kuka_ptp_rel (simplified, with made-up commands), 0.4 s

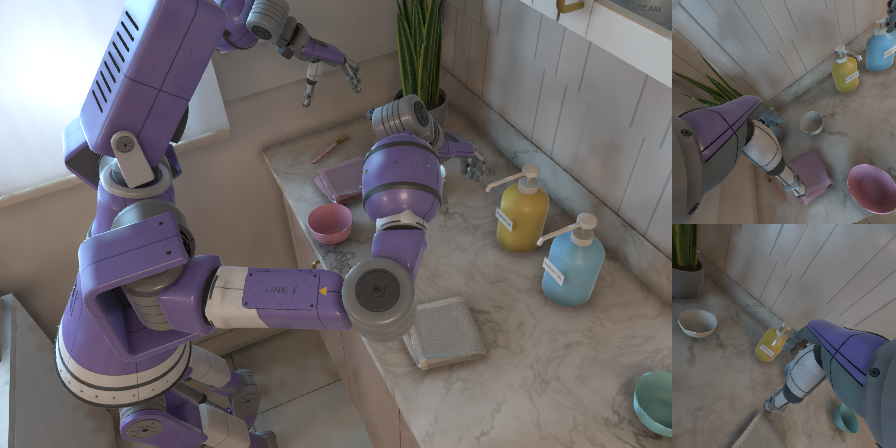R joints 107 37 -70 100 -118 84 -128, 564 -96 293, 4 2 -100, 99 14 4, 84, tips 15 -3 124, 21 96 126, 4 96 125, -12 96 122. L joints 131 64 -88 118 80 -83 54, 470 229 335, 0 0 -100, -100 0 0, 96, tips 15 12 123, 21 -106 124, 4 -106 125, -13 -107 122. Torso joints 491. Camera 131 -775 983, 21 68 -70, 92 -38 -9

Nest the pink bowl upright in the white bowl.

R: PTP_REL {A1 -7.56, A2 3.27, A3 -1.10, A4 13.54, A5 -4.51, A6 -10.29, A7 -1.08}
R: GRIP(50.0)
R: SET_thumb({thumb_x 0.1, thumb_y 11.4, thumb_z 0.2})
R: SET_index({index_x -0.1, index_y -10.7, index_z 0.1})
R: SET_middle({middle_x 0.1, middle_y -11.8, middle_z 0.0})
R: SET_ring({ring_x 0.0, ring_y -12.0, ring_z 0.0})
